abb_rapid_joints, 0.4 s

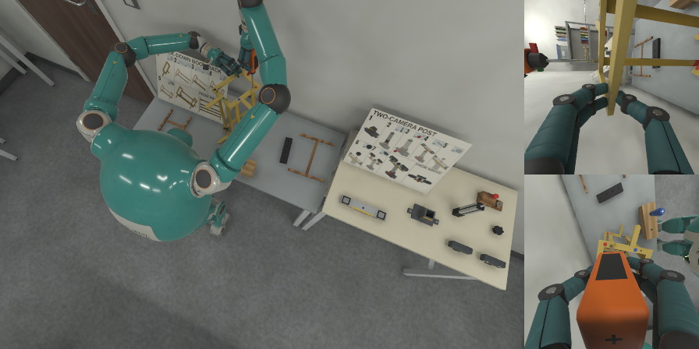R joints 136 56 -95 70 -55 104 54, 500 -171 508, -2 0 -100, -98 20 2, 35, tips 0 -26 145, 12 26 146, -12 26 146. L joints 99 42 -90 65 2 57 83, 551 -69 343, -18 -95 -26, 4 25 -97, 4, tips 0 10 145, 12 -11 146, -12 -11 146. Torso joints 465. Base. Camera -155 -489 1295, 31 12 -94, 40 -92 1
T_ROB_R: MoveAbsJ [136.3,55.9,-95.4,70.3,-55.2,103.9,54.5], vmax, fine, tool0;
T_ROB_R: g_MoveTo 35.3;
T_ROB_R: Set_thumb [0.0,-26.2,144.6];
T_ROB_R: Set_index [11.5,26.2,146.1];
T_ROB_R: Set_middle [-11.5,26.3,146.4];
T_ROB_L: MoveAbsJ [99.0,42.1,-89.9,64.7,1.5,56.7,83.2], vmax, fine, tool0;
T_ROB_L: g_MoveTo 4.2;
T_ROB_L: Set_thumb [0.0,10.2,145.2];
T_ROB_L: Set_index [11.5,-11.2,146.0];
T_ROB_L: Set_middle [-11.5,-11.1,146.2];
Set_torso [465.3];
Set_base [0.0,0.0,0.0];

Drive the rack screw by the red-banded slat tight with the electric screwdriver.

T_ROB_R: MoveAbsJ [135.9,56.3,-95.4,71.4,-55.3,103.2,55.0], vmax, fine, tool0;
T_ROB_R: g_MoveTo 20.8;
T_ROB_R: Set_thumb [0.0,5.9,130.6];
T_ROB_R: Set_index [11.5,-2.6,134.2];
T_ROB_R: Set_middle [-11.5,-0.5,136.2];
T_ROB_L: MoveAbsJ [99.2,42.1,-90.0,64.7,1.4,56.7,83.3], vmax, fine, tool0;
T_ROB_L: g_MoveTo 0.0;
T_ROB_L: Set_thumb [0.0,-21.6,123.8];
T_ROB_L: Set_index [11.5,13.5,133.4];
T_ROB_L: Set_middle [-11.5,15.5,132.6];
Set_base [-0.1,-0.1,0.0];
